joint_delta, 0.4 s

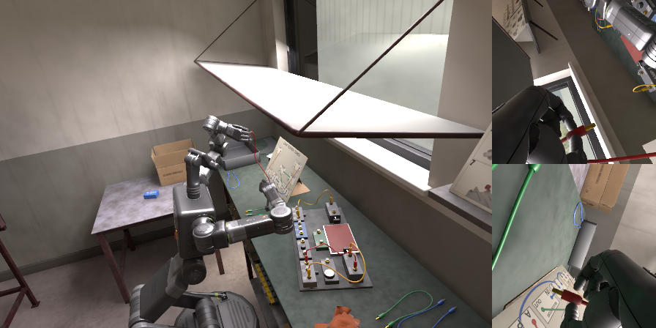R joints 102 12 -95 95 74 -18 -56, 516 209 104, 72 53 -44, -61 79 -4, 9, tips 17 30 107, 18 64 108, 6 44 74, -10 40 66, -22 39 59. L joints 125 41 -39 113 86 -94 -28, 412 145 465, 89 12 -44, -13 99 0, 1, tips 19 -34 106, 18 -56 109, 6 -45 63, -10 -43 56, -22 -42 51. Torso joints 174. Base. Camera 23 -1288 1025, 21 88 -42, 95 -29 -13

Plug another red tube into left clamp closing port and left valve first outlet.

R502496498492510503491493t500504500i501492500m500500501r500500499l500500500 L500500500500500500500499t502480487i505521484m500500500r500501500l501500500
